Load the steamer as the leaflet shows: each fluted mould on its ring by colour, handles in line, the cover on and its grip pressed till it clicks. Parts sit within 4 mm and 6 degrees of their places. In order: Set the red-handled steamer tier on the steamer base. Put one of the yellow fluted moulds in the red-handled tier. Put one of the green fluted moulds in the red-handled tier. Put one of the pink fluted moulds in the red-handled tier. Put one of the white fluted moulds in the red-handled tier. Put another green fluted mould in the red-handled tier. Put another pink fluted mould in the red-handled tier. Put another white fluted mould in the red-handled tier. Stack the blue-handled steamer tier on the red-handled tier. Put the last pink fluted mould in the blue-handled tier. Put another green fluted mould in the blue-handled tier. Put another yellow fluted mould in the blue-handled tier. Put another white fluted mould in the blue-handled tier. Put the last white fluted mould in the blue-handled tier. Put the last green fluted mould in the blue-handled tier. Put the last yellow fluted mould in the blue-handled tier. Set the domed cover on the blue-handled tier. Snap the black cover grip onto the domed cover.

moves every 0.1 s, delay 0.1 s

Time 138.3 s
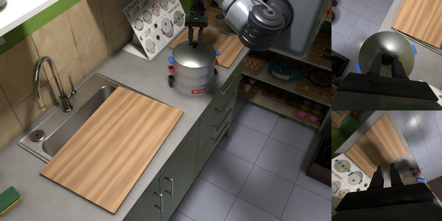C548 R566715615500600500555500417022e630621640 L527724552495589454403507524030e520620523

L500504498
L500504498
L500505497
L499506497
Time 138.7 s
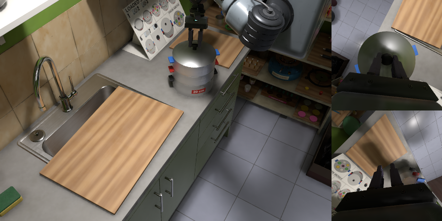C548 R566715615500600500555500417022e630621640 L527726551495589454403507524030e520621523

L499507496
L499508496
L500508495
L500508494
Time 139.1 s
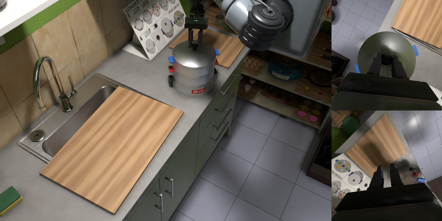C548 R566715615500600500555500417022e630621640 L527726551495589454403507524030e519621523

L500508494499500499500
hold
L501506495
L501506495
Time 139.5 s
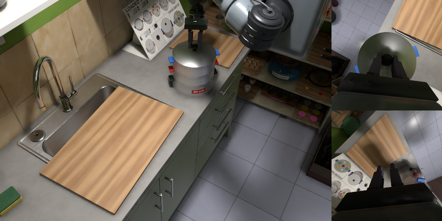C548 R566715615500600500555500417022e629621640 L527726550496589454403508524030e518621522

L501507495
L501507495
hold
L500506496500501499500
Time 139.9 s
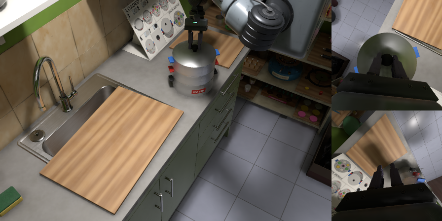C548 R566715615500600500555500417022e629621640 L527727549496589454403508524030e518622522

L500507495
L500508495500500500500
hold
L501508494
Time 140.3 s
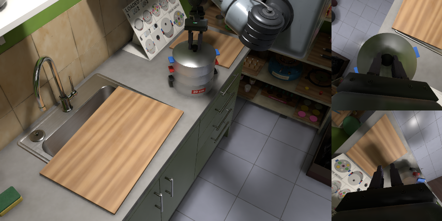C548 R566715615500600500555500417022e630621640 L527727549496589454403508525030e518622522

L501507494500500500500
hold
L500508495
L500508494499501500500
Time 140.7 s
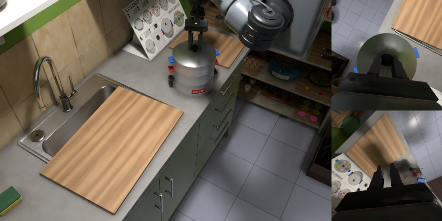C548 R566715615500600500555500417022e629621640 L527727549495589455403507525030e517621521

hold
L501500499500500500500
hold
hold
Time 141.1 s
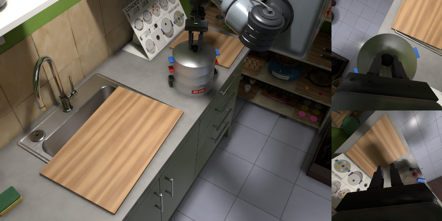C548 R566715615500600500555500417022e629621640 L527727548495589455403507525030e517621521

L499500500
hold
hold
L500502500
L500504500
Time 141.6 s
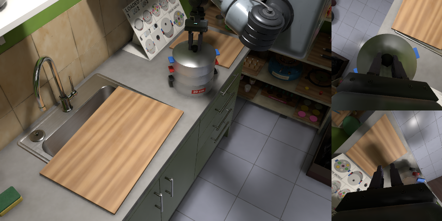C548 R566715615500600500555500417022e630620640 L527727548495589455403507525030e517621521

L500506500
L500509500500500500500
L500510500
hold
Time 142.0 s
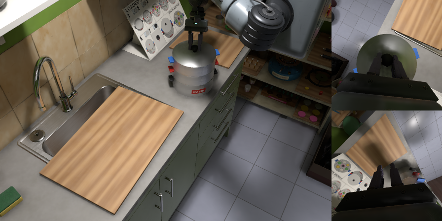C548 R566715615500600500555500417022e629620640 L527727548495588453403507524030e518622522

hold
L500505500
L500500500501499500500
L501495500500492500500
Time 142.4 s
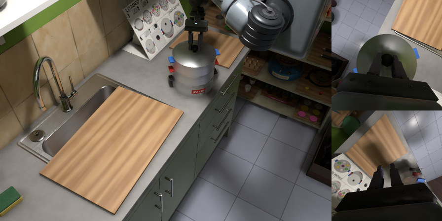C548 R566715615500600500555500417022e629621640 L527727548495589454403507524030e518622522

L501490500499485500500e495495496
L500490500498480500500e497493497
L501492500497477501500e497495497
L501494501497476501500e496499497
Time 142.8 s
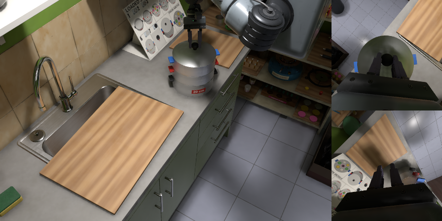C548 R566715615500600500555500417022e630621640 L528723548508587452400506495030e516620520

L501496503497476501500e492503495
L501498506497476502500e493505496
L501499507497476502500e495504497
L501499507498480501500e494504496
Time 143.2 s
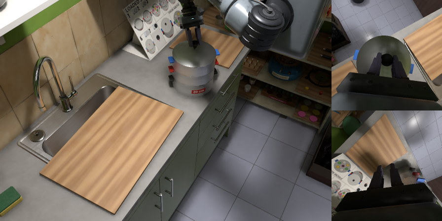C548 R566715615500600500555500417022e630621640 L528722551523585454409502459030e513621519

L500500506499485501500
L501501504499491501500
hold
hold
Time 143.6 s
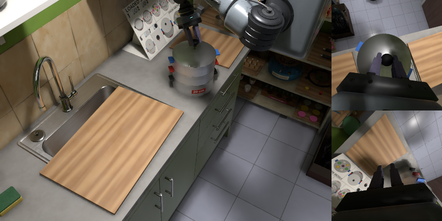C548 R566715615500600500555500417022e630621640 L528722552529585456416501446030e512623518

hold
hold
L499502501499500500500
L499503502
L500503501499500499500
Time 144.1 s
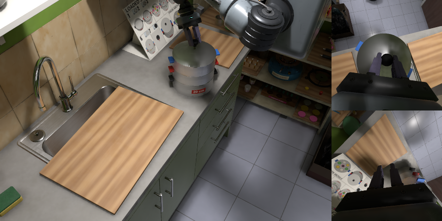C548 R566715615500600500555500417022e630621640 L528723553529585455416500446030e513624519

L499502500
hold
hold
hold
L501502500
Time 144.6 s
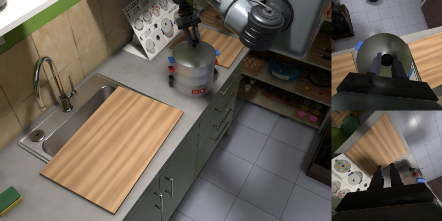C548 R566715615500600500555500417022e630621640 L528723553530584455416501446030e513625519

L501504499
L501505499499500500500
L500505500
L500506500
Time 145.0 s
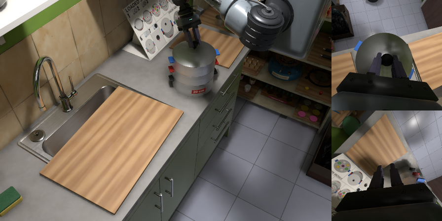C548 R566715615500600500555500417022e630621640 L528725553530584454416500446030e514626520

L500506500
L500505500
L500505500
L500507500
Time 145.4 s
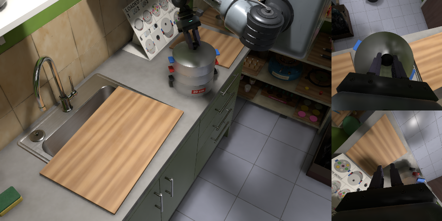C548 R566715615500600500555500417022e630621640 L528727553530583454416500445030e514628520

L500509500
L500510500
L501500500
hold
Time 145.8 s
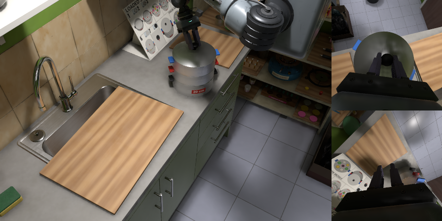C548 R566715615500600500555500417022e629621640 L528727553530583454416500446030e515628520

hold
hold
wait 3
L499499500
L499498500
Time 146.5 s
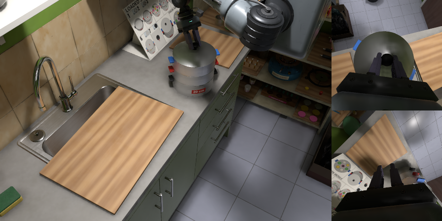C548 R566715615500600500555500417022e630621640 L528727553530584454416500446030e514628520

L500497500
hold
hold
hold
L500501501
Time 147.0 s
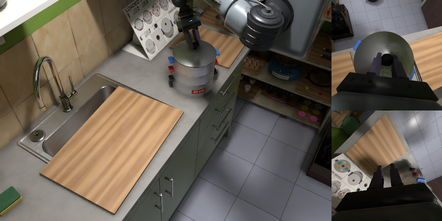C548 R566715615500600500555500417022e630621640 L528726552530584454416500446030e514627520

L500502501
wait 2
L500500500
hold
L500500500500500500516
hold
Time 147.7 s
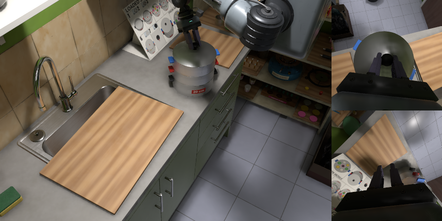C548 R566715615500600500555500417022e630621640 L528727553530584454416500446030e514628520

hold
hold
hold
hold
L500499500
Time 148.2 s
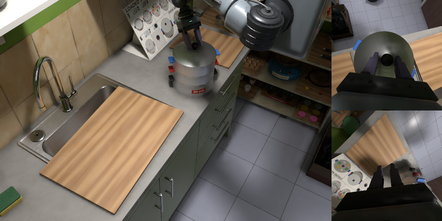C548 R566715615500600500555500417022e630621640 L528727553530584454416500446046e514628520

L500491500
L498482499
L492474491502500502500e487473486
L484471480504500503500e474462471
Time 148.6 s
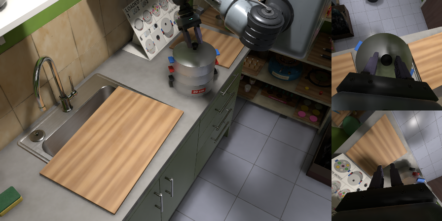C548 R566715615500600500555500417022e630621640 L528722552529584455416500446046e511621517

L471477467508500505500e460464452
L464487457512500508500e450476434
L460492453516500510500
L459494453517500511500
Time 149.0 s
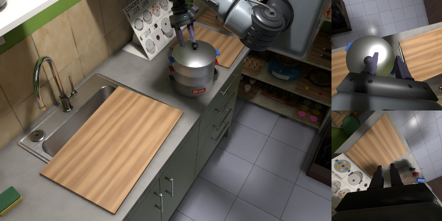C548 R566715615500600500555500417022e630620640 L514713536520593468416499446046e492609489

L459495453517500511500
L461495455516500510500e484488418
L466495460512500508500e491496427
L472495467509500506500
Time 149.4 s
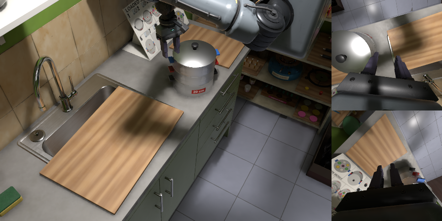C548 R566715615500600500555500417022e630621640 L497711516504600493416500445046e484605454

L481497477505500503500
L489498486502500502500
L495499493501500501500
hold
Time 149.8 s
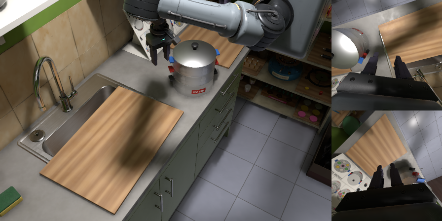C548 R566715615500600500555500417022e630621640 L490709507500600500416500446046e484606442

hold
hold
hold
hold
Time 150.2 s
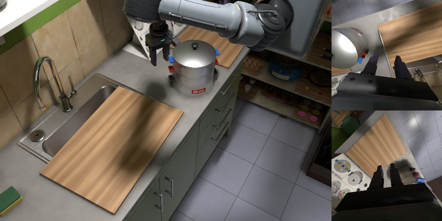C548 R566715615500600500555500417022e629621640 L489709507500600500416500445046e484606441

hold
hold
hold
hold
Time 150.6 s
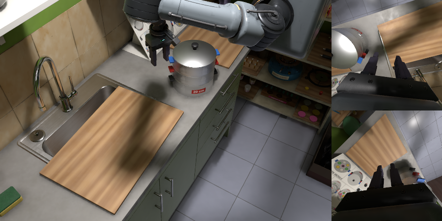C548 R566715615500600500555500417022e629621640 L489709507500600500416500445046e484606442

hold
hold
hold
hold
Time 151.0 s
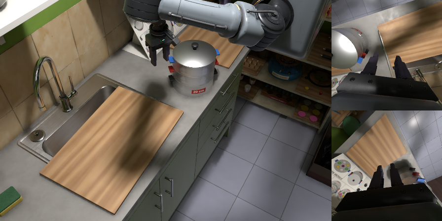C548 R566715615500600500555500417022e629621640 L489709507500600500416500445046e484606442

done
